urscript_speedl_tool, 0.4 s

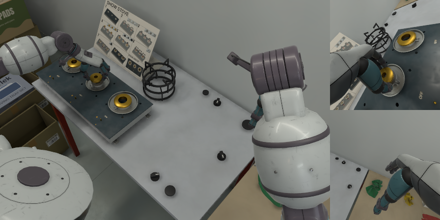R 286 601 486, 0 100 0, 77 0 63, 119, tips 21 -14 152, 30 130 154, 6 130 155. L -333 1058 1053, -1 100 3, -99 0 -13, 54, tips 22 -18 153, 30 -92 155, 6 -92 155. Base. Camera 1183, 1 78 62, 100 -1 0

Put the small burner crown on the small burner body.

speedl(in_tool([0.000, 0.000, 0.000, 0.00, 0.00, 0.00]), a=5) # right
rq_move(0) # right
set_thumb([0.000, 0.000, 0.000]) # right
set_index([0.000, 0.000, 0.000]) # right
set_middle([0.000, 0.000, 0.000]) # right
speedl(in_tool([-0.002, -0.002, 0.009, 0.02, 0.07, 0.03]), a=5) # left
rq_move(171) # left
set_thumb([0.000, 0.000, 0.000]) # left
set_index([0.000, 0.000, 0.000]) # left
set_middle([0.000, 0.000, 0.000]) # left
set_base([0.000, 0.000, 0.000])
